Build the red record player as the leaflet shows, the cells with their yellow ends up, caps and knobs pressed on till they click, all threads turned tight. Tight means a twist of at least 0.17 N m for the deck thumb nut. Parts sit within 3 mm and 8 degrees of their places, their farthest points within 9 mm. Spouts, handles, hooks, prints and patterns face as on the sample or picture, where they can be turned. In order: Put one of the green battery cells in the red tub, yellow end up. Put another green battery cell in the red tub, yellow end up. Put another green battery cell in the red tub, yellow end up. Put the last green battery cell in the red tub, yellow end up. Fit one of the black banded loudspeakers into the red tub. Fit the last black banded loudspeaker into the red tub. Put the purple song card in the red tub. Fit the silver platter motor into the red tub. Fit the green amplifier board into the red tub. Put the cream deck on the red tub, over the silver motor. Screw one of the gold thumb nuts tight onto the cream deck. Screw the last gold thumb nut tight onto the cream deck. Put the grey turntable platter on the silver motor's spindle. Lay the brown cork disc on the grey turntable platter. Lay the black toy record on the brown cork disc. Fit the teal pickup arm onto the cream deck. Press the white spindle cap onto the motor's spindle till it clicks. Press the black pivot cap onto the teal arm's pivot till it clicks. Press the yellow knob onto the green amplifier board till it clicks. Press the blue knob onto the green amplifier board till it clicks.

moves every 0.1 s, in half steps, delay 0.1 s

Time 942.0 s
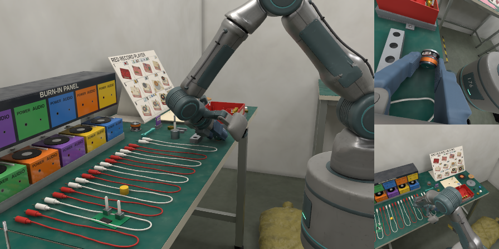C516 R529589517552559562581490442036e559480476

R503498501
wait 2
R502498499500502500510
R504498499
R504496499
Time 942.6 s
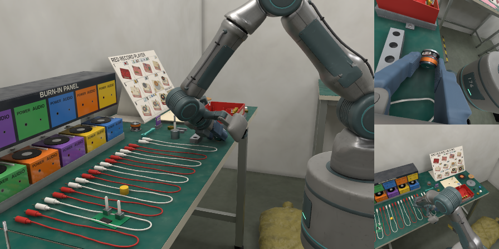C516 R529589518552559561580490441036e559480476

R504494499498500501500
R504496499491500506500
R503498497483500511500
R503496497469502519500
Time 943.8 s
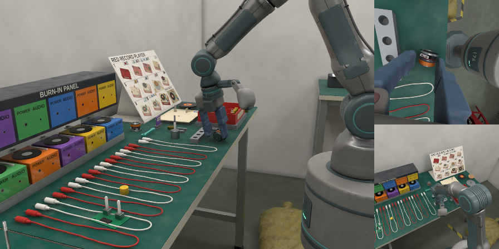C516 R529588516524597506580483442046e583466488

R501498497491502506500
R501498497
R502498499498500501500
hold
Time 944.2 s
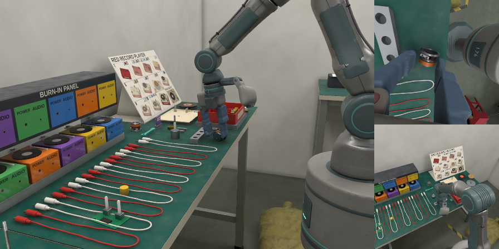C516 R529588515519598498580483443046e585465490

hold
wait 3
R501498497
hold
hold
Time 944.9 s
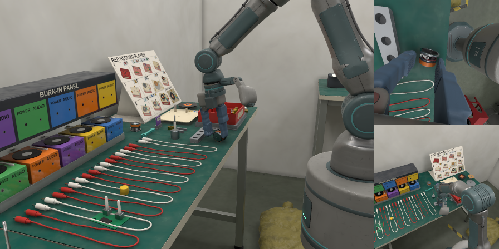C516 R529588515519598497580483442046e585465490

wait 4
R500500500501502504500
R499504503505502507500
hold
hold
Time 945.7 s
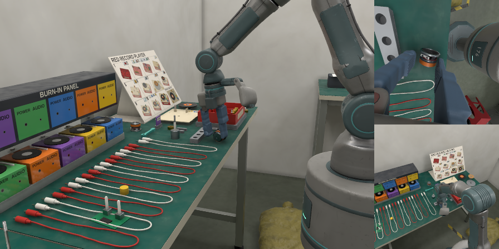C516 R528589516517598499580485441046e586465489

hold
R502498499500500500460
R502498499500500500460
R502498499500500500460
R502498499500500500464
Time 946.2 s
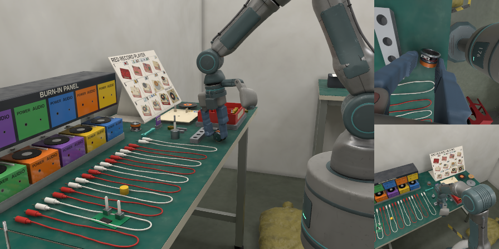C516 R528589516517599499580486441036e586465489

hold
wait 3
R502484499
R503468501501500502500
R503446514501498504500
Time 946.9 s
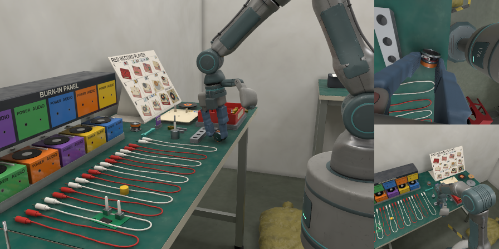C516 R528588516517599499580486441035e586465489

R504432531502496506500
R505434561504494511500
R506448586507492517500
R507468605508490520500
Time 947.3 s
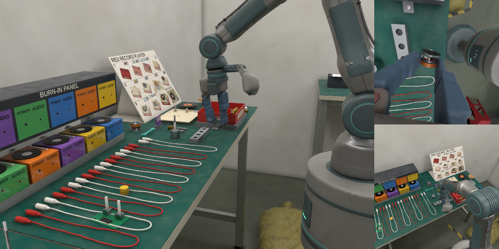C516 R529577522512599501582491443035e594462488

R507482609509488522500
R508494611509488522500
R508498611509488522500
R508498613509490522500
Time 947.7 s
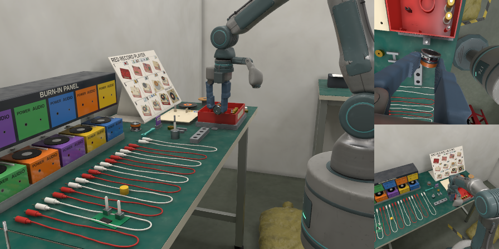C516 R530572544497600506586506450035e600461492

R508498613511490523500
R508498611511488523500
R508498611511488522500
R508500611509490522500
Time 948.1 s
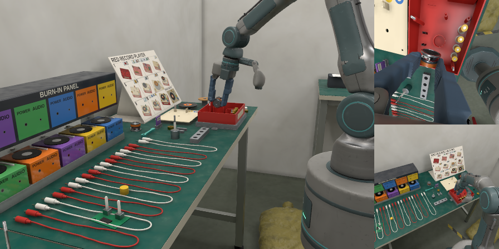C516 R532572567480597511588522458035e601462499

R507504609509490522500
R505512595508490520500
R505518578509492516500
R505522550506496510500
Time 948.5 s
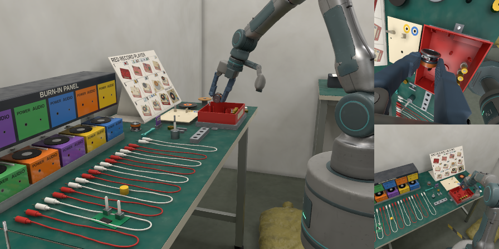C516 R533574589466593513587537466035e601466511

R503522529503498507500
R502518510
R501514504
hold
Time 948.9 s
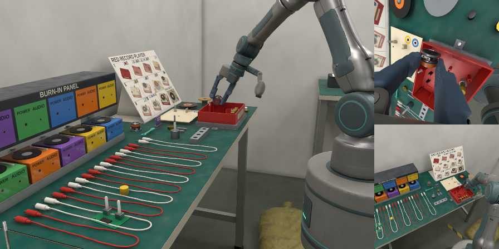C516 R534578597460590515585543469035e600469517

hold
hold
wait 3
R500496496
hold
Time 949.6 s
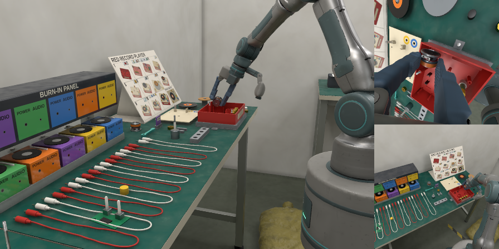C516 R534579597460590515585543469035e600469518

hold
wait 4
R503504503
R505512507
R504516509
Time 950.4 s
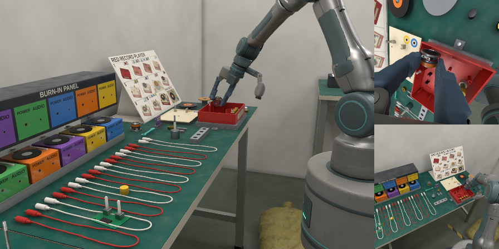C516 R534580597460590515585543469035e600470518

R502514506
R503510501
R504506499
R504506499500502500500
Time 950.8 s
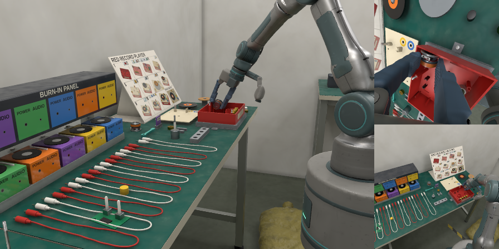C516 R534583599460590515585543469035e599471520

R501506497
hold
hold
hold
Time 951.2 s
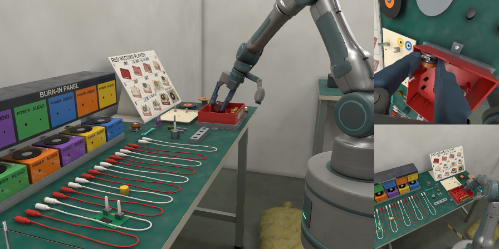C516 R534585599460591515585542468035e598472521

R502502499
R502508499
R501514497
R501512497
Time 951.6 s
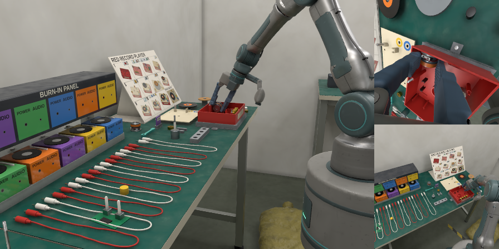C516 R534587599460591515585542468035e598472522

R501506497
R501502497
hold
hold
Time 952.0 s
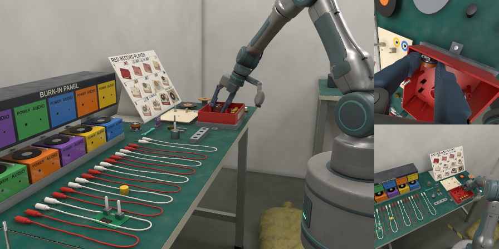C516 R534588599460591515585543468035e598473523

hold
R502496499500500500510
R502498499500500500504
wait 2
R503488497
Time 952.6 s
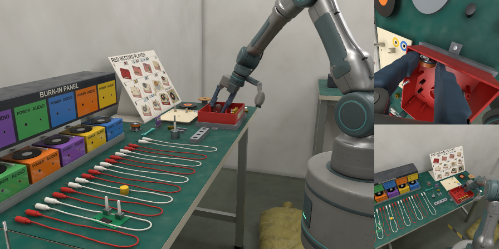C516 R535589599460591515585542468039e598473523

R509476494
R510454494
R507432495
R489420489499502498500
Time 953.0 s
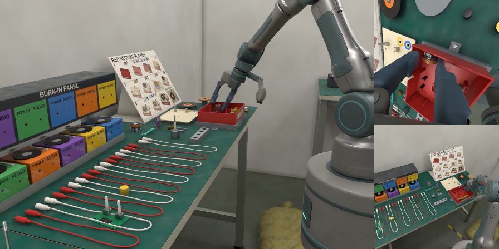C516 R536583598460591515585543468039e599471520

R463422476494508496500
R434442459489514494500
R415466450486520493500
R404486443484522493500
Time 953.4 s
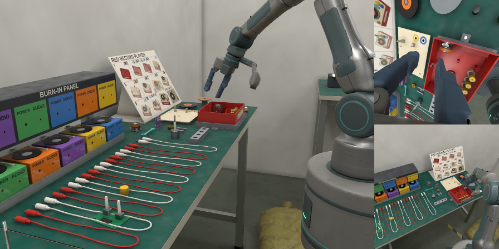C516 R527569593464592513584538460039e599468514

R400494439484522493500
R400498439484522493500
R402498438485522495500
R401498440483522496500
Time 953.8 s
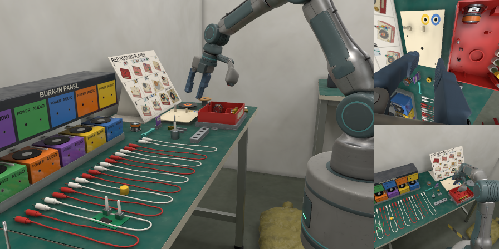C516 R506569581471595508578528444039e588471513

R401496440483522494500
R400498439483522494500
R400498439484522493500
R402498438485522495500
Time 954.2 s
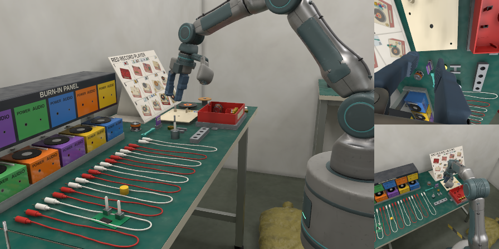C516 R486569569477597501569517429039e575478513

R400498439485522495500
R400502439483522496500
R400510439483522494500
R411524445485520495500
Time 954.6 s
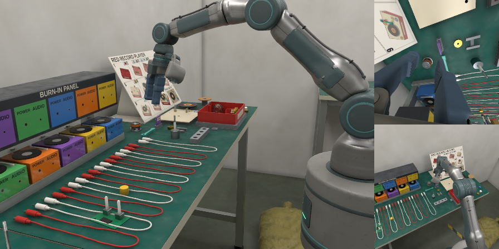C516 R465569557481598493557506418039e560489513

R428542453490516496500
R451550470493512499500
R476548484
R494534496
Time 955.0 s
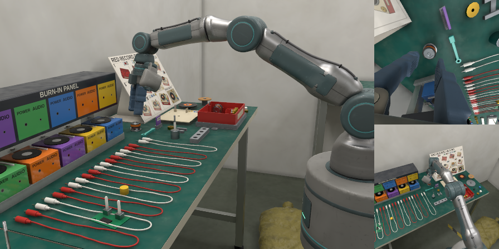C516 R451578549484598488548498412039e547504514

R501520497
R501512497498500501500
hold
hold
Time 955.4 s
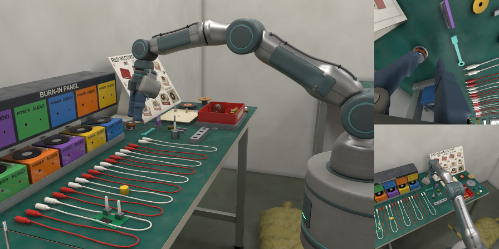C516 R451583549483598487548497412039e546506514

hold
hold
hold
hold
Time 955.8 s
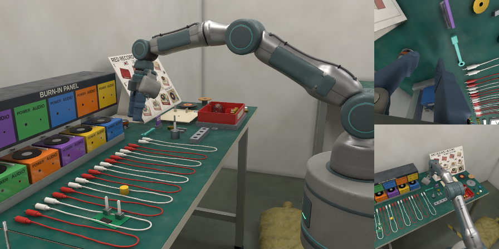C516 R451583549483598487548497412039e546507514

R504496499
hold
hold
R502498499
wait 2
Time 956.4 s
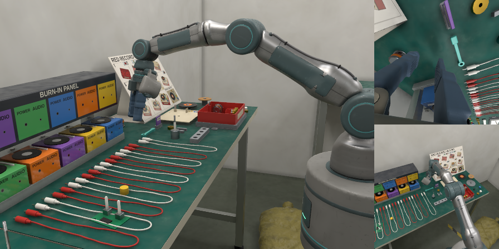C516 R451583549483598487548497412039e546506514

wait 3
R501496502505492502511
R498496505510484503500
R492496512515470505500
R487496516520460507500
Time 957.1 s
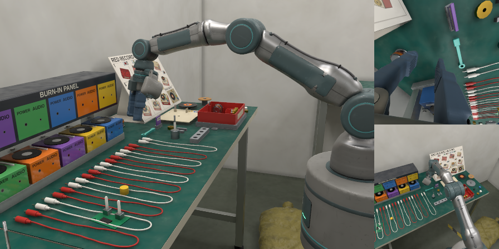C516 R450582550483598490554501416050e546506514

R485496521527448509500
R483494522529442508500
R482494524531440507500
R480494525533440506500
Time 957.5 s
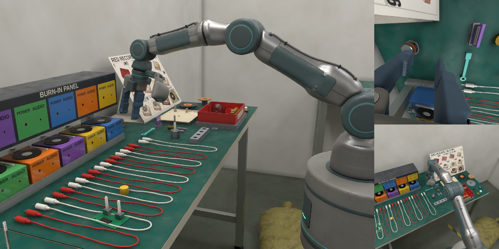C516 R447582555479598501580518443050e546506513

R482494524534440504500
R482492524535442501500
R480494525536442499500
R480494525535442497500
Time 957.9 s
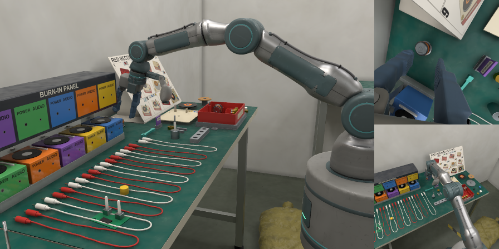C516 R443581560474596514595528486050e545506512

R480494525536442494500
R482492524538444493500
R482492524539444491500
R482492524539446489500
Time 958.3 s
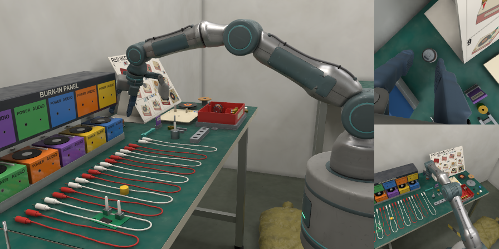C516 R438581566470591527592521532050e544507510

R484496524535452490500
R486498519529458493500
R490500513523468493500
R495502509516478496500
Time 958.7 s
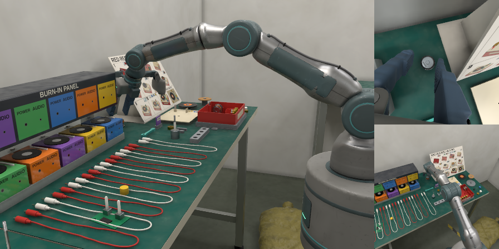C516 R435580570466586537577503564050e543507509

R497506503510488498500
R501506502
R502506499502498499500
R502502499
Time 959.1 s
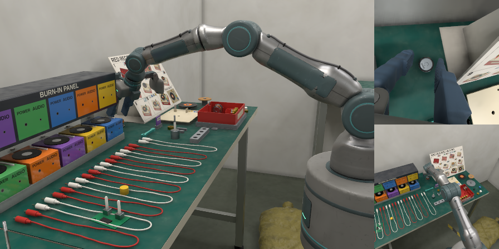C516 R434582571464585540572498570050e543508509

hold
hold
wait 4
R503504497
R503514497
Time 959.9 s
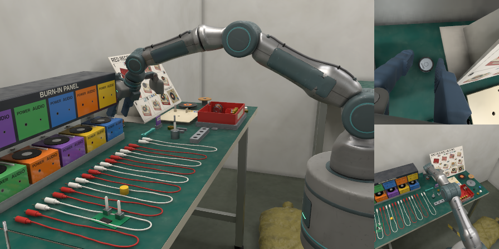C516 R434582571464585539571497570050e543508509

R503526497
R501532497
R501526497
R499516496
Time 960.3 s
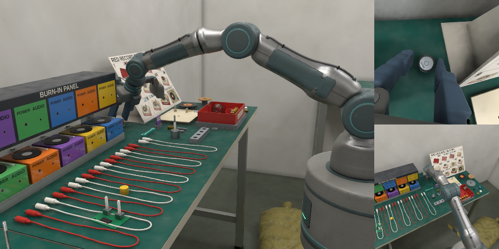C516 R434587571465585539571497570050e542509509

R500506496
R500502496
hold
hold
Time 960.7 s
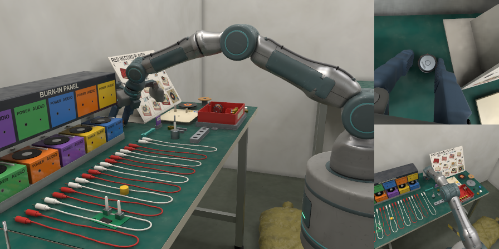C516 R433590571464585539571497570050e542510509

hold
R502496499500500500460
R502496499500500500460
R504496499500500500460
R504498499500500500463
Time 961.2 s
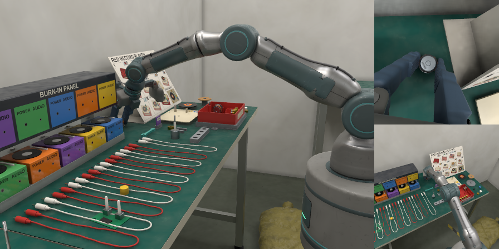C516 R433590571464585539571497570037e541511509

hold
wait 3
R501482497
R503464497
R509434494501502502500
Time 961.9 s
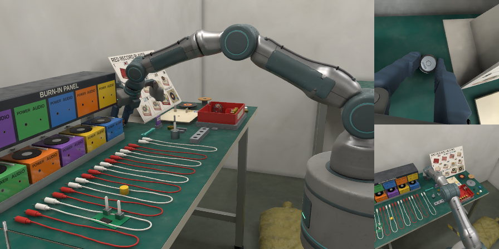C516 R433589571465585539571497570036e542510509

R520416490501506502500
R541408477500512500500
R561416465499518498500
R583436454500524500500
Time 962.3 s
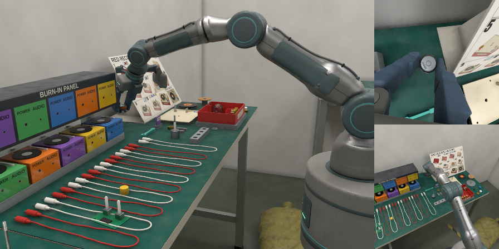C516 R439573568466585541575498566036e546501507

R598460448500528500500
R605482445499532498500
R606492443499532498500
R608498442499532498500
